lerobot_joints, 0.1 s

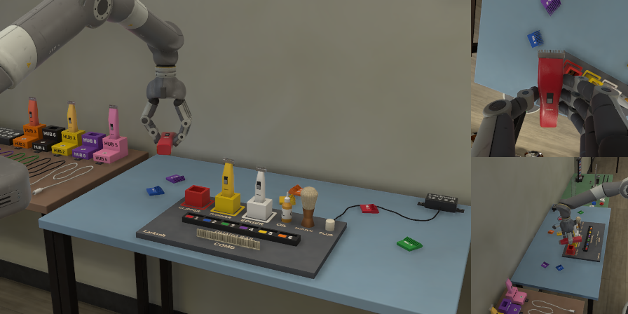R joints -4 57 16 60 -40 82 49, 740 129 219, -7 -5 -100, 59 -80 0, 34, tips 0 -29 175, 30 30 178, 0 28 177, -30 29 178. Torso joints 867. Base. Camera -419 -1029 732, 74 58 -33, 62 -79 0
{"j1.pos": -3.7, "j2.pos": 57.5, "j3.pos": 15.7, "j4.pos": 59.6, "j5.pos": -39.6, "j6.pos": 82.5, "j7.pos": 49.1, "grip.pos": 22, "thumb_x.pos": 0.0, "thumb_y.pos": -29.0, "thumb_z.pos": 175.2, "index_x.pos": 30.3, "index_y.pos": 29.8, "index_z.pos": 177.8, "middle_x.pos": 0.0, "middle_y.pos": 28.5, "middle_z.pos": 177.5, "ring_x.pos": -30.3, "ring_y.pos": 28.5, "ring_z.pos": 177.7, "t1.pos": 866.7, "forward.pos": 0.0, "left.pos": 0.0, "turn_left.pos": 0.0}

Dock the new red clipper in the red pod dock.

{"j1.pos": -2.6, "j2.pos": 54.6, "j3.pos": 16.2, "j4.pos": 64.2, "j5.pos": -38.2, "j6.pos": 77.2, "j7.pos": 52.2, "grip.pos": 13, "thumb_x.pos": 0.0, "thumb_y.pos": -11.3, "thumb_z.pos": 169.2, "index_x.pos": 30.3, "index_y.pos": 18.3, "index_z.pos": 175.0, "middle_x.pos": 0.0, "middle_y.pos": 18.9, "middle_z.pos": 174.7, "ring_x.pos": -30.3, "ring_y.pos": 19.1, "ring_z.pos": 175.4, "t1.pos": 866.9, "forward.pos": 0.0, "left.pos": 0.0, "turn_left.pos": 0.0}
